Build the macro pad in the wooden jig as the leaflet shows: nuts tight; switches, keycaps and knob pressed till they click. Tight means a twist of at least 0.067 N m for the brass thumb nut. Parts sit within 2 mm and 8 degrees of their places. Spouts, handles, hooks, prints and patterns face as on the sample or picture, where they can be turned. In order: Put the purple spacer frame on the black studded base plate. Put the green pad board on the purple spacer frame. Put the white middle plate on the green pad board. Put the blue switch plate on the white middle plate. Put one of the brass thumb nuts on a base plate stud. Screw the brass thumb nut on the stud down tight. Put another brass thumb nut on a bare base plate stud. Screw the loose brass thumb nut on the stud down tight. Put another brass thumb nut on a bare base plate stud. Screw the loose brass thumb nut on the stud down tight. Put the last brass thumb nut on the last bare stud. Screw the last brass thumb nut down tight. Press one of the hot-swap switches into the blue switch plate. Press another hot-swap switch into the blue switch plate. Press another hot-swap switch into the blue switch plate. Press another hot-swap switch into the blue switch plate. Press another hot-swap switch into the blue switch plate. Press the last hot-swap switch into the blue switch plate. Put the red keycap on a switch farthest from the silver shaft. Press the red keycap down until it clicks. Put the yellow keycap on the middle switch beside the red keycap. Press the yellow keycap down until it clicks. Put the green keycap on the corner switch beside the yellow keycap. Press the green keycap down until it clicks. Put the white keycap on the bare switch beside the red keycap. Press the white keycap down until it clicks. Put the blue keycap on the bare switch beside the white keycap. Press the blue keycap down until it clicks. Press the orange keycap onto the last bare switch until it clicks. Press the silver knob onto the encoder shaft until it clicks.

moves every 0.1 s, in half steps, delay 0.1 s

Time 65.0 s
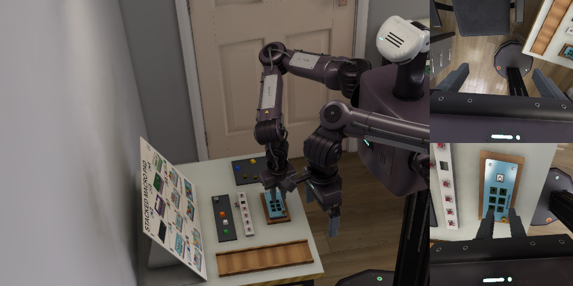C540 R522867609500600500592500539024e529773675 L543775500500600500466500594110e615705475

R453498615500442500500
R453500615500442500500
R453506609500442500500
R458516600500446500500
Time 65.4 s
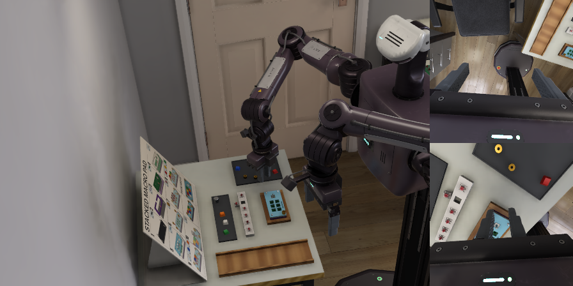C540 R511867634500600500567500574024e546768690 L543775500500600500466500594110e615705475

R471534573502462501500
R485548539501478503500
R496540513
R501526503
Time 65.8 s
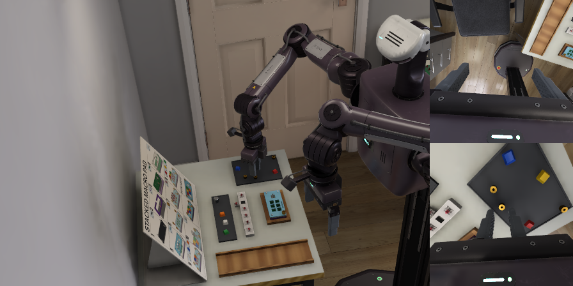C540 R505875648500600500547500588024e551768693 L543775500500600500466500594110e615705475

hold
hold
R503498499
hold
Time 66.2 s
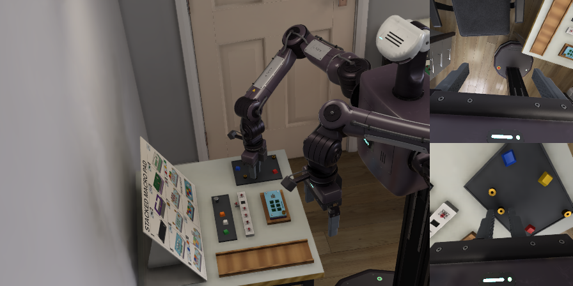C540 R505877648500600500547500588024e550769692 L543775500500600500466500594110e615705475

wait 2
R501502498
R501506498500498500500
R503510499
R503512499
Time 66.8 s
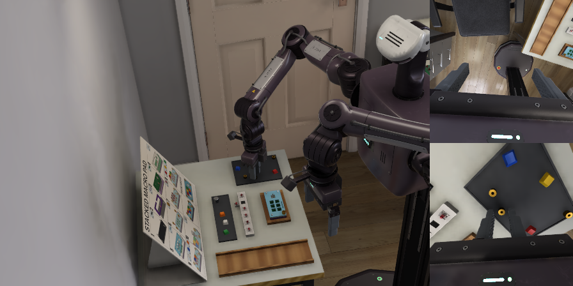C540 R505878648500600500546500589024e550769692 L543775500500600500466500594110e615705475

R503510499
R504506499
hold
hold
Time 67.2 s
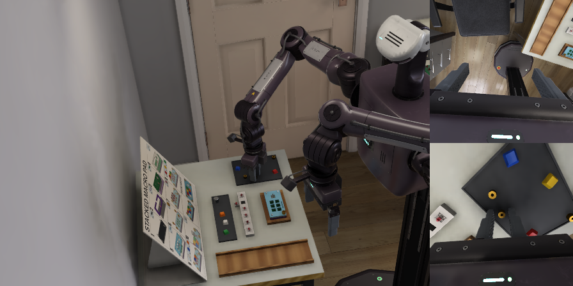C540 R505881648500600500546500589024e549770692 L543775500500600500466500594110e615705475

R503498499500500500484
hold
hold
hold
hold
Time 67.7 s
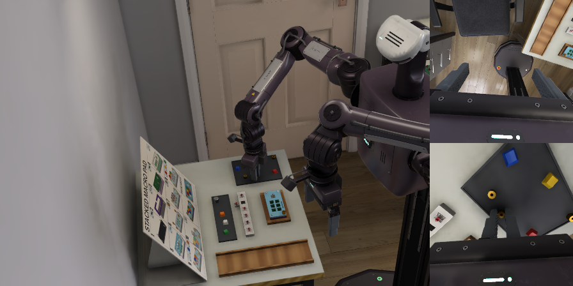C540 R505881648500600500546500589012e549770692 L543775500500600500466500594110e615705475

hold
hold
hold
R500482500
R501464498500496500500
